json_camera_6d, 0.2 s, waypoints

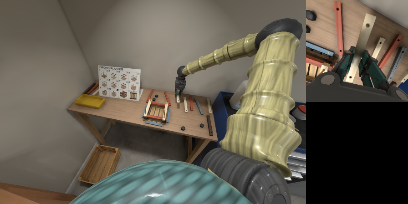R 225 -69 997, 0 69 72, 100 7 -7, 21. Base. Head -27 46. Camera 781, 0 -69 -72
{"arm": {"position": [0.225, -0.069, 0.997], "rotation": [0.098, -0.721, 0.686, 0.995, 0.072, -0.066], "gripper": 0.021}, "base": [0.000, 0.000, 0.000], "head": [-0.472, 0.803]}

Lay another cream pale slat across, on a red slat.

{"arm": {"position": [0.200, -0.098, 0.951], "rotation": [0.115, -0.715, 0.689, 0.993, 0.080, -0.083], "gripper": 0.000}, "base": [0.000, 0.000, 0.000], "head": [-0.471, 0.803]}
